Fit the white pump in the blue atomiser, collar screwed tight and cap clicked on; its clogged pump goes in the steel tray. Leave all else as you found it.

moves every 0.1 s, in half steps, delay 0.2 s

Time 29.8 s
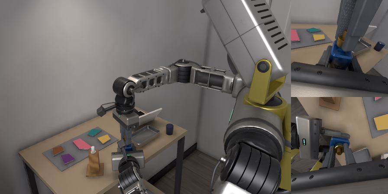C526 R482640443500600500428500570023e536587490 L481649449486517598599500514040e518653331

R500500500500392500500
R500500500500392500500
R500500500500392500500
R500500500500392500500
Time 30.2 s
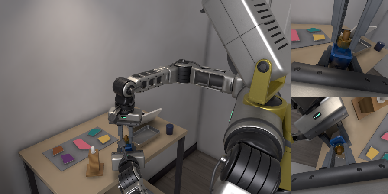C526 R482640443500600500400500495023e536587490 L481649449486517598599500514040e518653331

R500500500500392500500
R500500500500392500500
R500500500500390500500
R500500500500390500500
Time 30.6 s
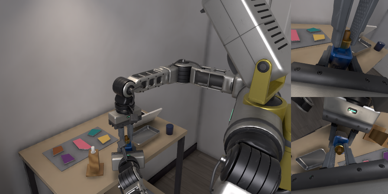C526 R482640443500600500435500424023e536587490 L481649449486517598599500514040e518653331

R500500500500392500500
R500500500500400500500
R500496500500438500500
R500494500500478500500
